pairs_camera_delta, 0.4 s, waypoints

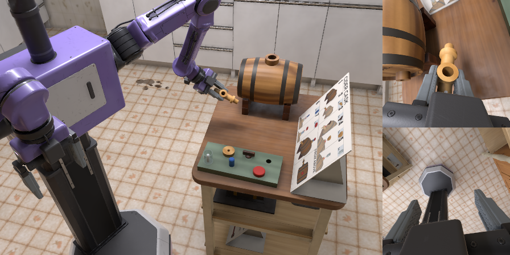R -274 99 747, 7 73 68, -67 54 -51, 94. L 129 -139 1502, 75 49 44, -47 87 -15, 31. Base. Camera 1098, -7 -73 -68

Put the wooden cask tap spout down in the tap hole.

R: position x=+0 y=+0 z=+0 rotation rx=-0.1 ry=+0.0 rz=+0.0 | L: position x=-11 y=-72 z=+81 rotation rx=-28.6 ry=+0.6 rz=-11.9 grip=-10 | base forward=+0 left=+0 turn_left=+0.0
